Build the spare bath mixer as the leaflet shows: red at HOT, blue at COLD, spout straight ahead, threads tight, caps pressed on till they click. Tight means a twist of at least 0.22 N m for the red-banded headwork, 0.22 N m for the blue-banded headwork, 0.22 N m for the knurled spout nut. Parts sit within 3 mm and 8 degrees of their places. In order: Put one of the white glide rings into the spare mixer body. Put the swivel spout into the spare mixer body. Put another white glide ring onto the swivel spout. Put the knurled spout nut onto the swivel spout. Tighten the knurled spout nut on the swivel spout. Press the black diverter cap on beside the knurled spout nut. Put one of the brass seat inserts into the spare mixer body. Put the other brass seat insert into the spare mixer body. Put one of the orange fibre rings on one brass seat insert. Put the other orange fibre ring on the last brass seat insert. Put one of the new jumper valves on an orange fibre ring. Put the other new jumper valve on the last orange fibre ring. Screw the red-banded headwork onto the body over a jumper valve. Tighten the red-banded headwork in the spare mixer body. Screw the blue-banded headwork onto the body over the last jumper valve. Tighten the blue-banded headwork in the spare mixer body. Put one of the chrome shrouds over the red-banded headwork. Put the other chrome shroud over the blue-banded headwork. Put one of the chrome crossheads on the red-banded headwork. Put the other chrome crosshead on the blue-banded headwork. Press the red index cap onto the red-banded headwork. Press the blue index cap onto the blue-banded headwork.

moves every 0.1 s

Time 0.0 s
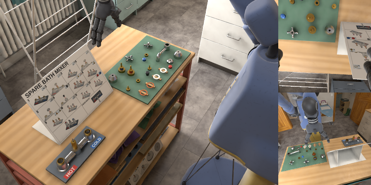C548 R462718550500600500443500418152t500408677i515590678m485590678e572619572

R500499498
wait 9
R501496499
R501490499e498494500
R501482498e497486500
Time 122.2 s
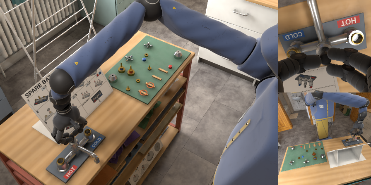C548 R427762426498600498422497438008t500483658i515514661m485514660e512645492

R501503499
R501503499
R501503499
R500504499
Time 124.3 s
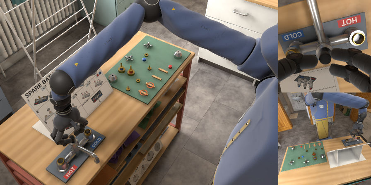C548 R427763426498600498422497438022t500476658i515521660m485521660e512647492

R503488502
R506480507
R514480522
R524487537500501500500e520490535
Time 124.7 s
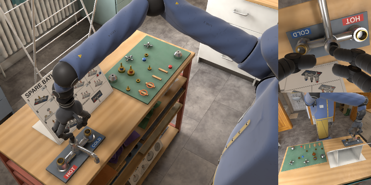C548 R431757432498600498421497438027t500475658i515524660m485524660e516643497

R531494549500503500500e526492545
R534499553500504499500
R535504554500504499500
R535506554501504499500e531503546
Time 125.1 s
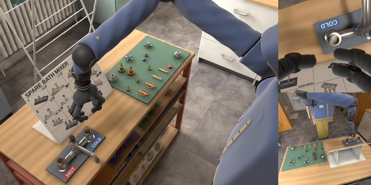C548 R445757455497600498418497442027t500474658i515524660m485524660e529641518

R534507553501504499500e532503543
R534507552501504499500e534504542
R534509553500504499500e535507541
R534510553500504499500e536508539
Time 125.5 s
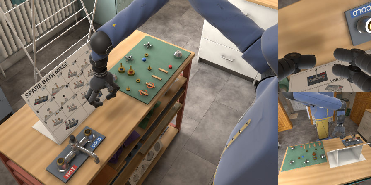C548 R459761478498600499415497447027t500474658i515524660m485524660e544642536

R534510554501504499500e537508537
R534511553501504499500e538508534
R534512552501504499500e539508532
R534513553501504499500e540510531
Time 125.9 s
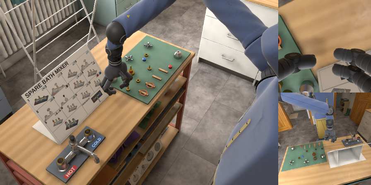C548 R474767501498600499412498452027t500474658i515524660m485524660e562644551

R533513552500504499500e540513530
R534515552500504499500e540515528
R533517552501504499500e539514525
R532519551501504499500e538514522
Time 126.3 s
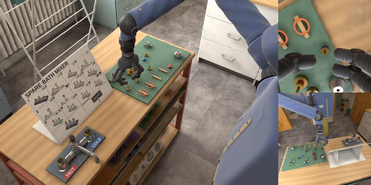C548 R488774523500600499410499457027t500474658i515524660m485524660e580649563

R530521547501503499500e535516520
R527523541501502500500e531516517
R518521527
R510518515
